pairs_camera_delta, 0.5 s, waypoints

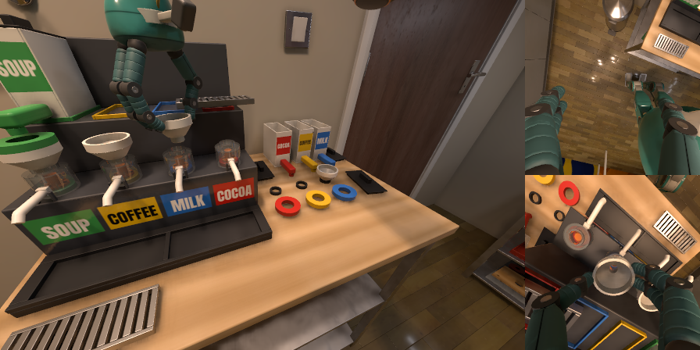R -145 -95 282, 0 85 52, -49 45 -74, 49, tips 0 -33 145, 12 33 146, -12 34 146. L -364 25 -188, 0 85 52, 79 -32 52, 126, tips 0 75 145, 12 -74 147, -12 -74 147. Base. Head -38 31. Camera 285, 0 -85 -52

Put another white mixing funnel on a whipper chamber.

R: position x=-6 y=+4 z=+0 rotation rx=+0.1 ry=-0.2 rz=+0.3 grip=-14 thumb thumb_x=+0 thumb_y=+24 thumb_z=-7 index index_x=+0 index_y=-20 index_z=-5 middle middle_x=+0 middle_y=-21 middle_z=-5 | L: position x=+0 y=+0 z=+0 | base forward=+0 left=+0 turn_left=+0.0
